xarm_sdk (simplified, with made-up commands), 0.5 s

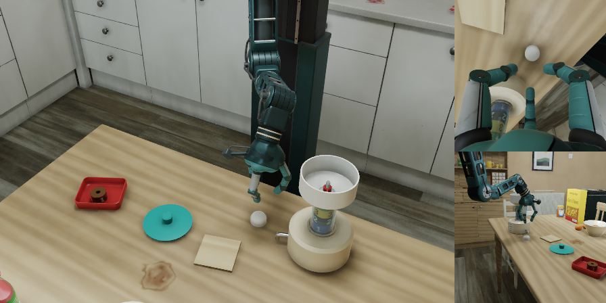R 409 215 127, -1 0 -100, -100 -7 1, 52, tips 0 -34 153, 30 17 152, -30 17 153. Camera 1231 670 1009, -64 -44 -63, -56 83 -1
arm.set_servo_cartesian([408.9, 214.7, 127.2, 179.7, -0.1, -86.2])
arm.set_gripper_position(299)
arm.move_thumb(0.0, -33.9, 152.7)
arm.move_index(29.9, 17.3, 152.3)
arm.move_middle(-29.8, 17.2, 152.5)

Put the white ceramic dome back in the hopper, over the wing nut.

arm.set_servo_cartesian([408.7, 203.7, 54.6, 180.2, -0.1, -86.1])
arm.set_gripper_position(298)
arm.move_thumb(0.0, -34.0, 152.7)
arm.move_index(30.1, 17.0, 152.3)
arm.move_middle(-29.2, 16.9, 152.7)
